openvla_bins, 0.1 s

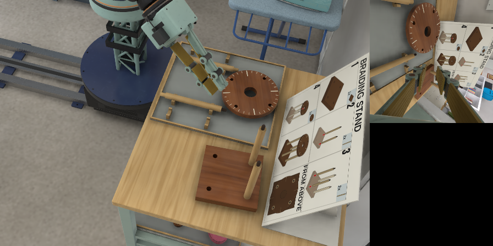R 80 -108 1224, 60 78 18, 55 -24 -80, 32. Camera 1092, 3 -55 -83

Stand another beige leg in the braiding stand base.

126 123 131 141 134 134 46
